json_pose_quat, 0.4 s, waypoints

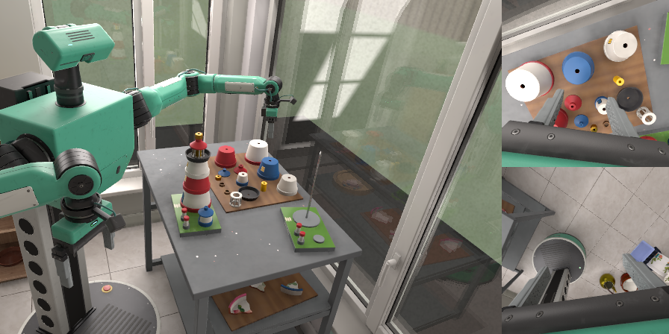R 413 -358 357, 0 0 -100, 0 -100 0, 110. L 459 707 243, 10 3 -99, 30 -96 0, 64. Base. Camera 874 -805 945, -27 83 -50, 93 36 11
{"right": {"position": [0.413, -0.358, 0.357], "rotation": [0.000, -1.000, 0.000, 0.001], "gripper": 0.110}, "left": {"position": [0.459, 0.707, 0.243], "rotation": [0.007, -0.987, -0.149, -0.050], "gripper": 0.064}, "base": [0.000, 0.000, 0.000]}

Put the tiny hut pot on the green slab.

{"left": {"position": [0.446, 0.685, 0.211], "rotation": [-0.007, -0.994, 0.077, -0.076]}}
